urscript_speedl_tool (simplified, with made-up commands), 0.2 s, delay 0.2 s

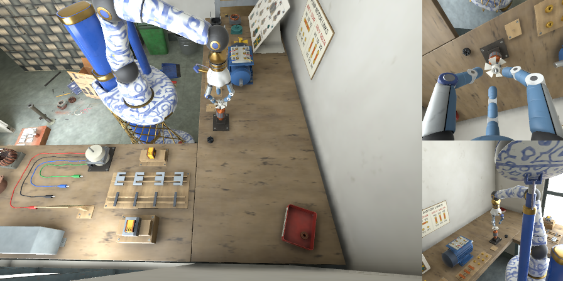R 1 619 580, 1 100 -1, 81 0 58, 40, tips 0 -28 147, 24 14 147, -24 14 147. Base. Camera 812, -5 86 51, 100 5 0

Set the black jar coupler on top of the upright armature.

speedl(in_tool([-0.030, -0.144, 0.006, -0.13, -0.48, -0.62]), a=5)
rq_move(180)
set_thumb([0.000, 0.000, 0.000])
set_index([0.000, 0.000, 0.000])
set_middle([0.000, 0.000, 0.000])
set_base([0.000, 0.000, 0.00])
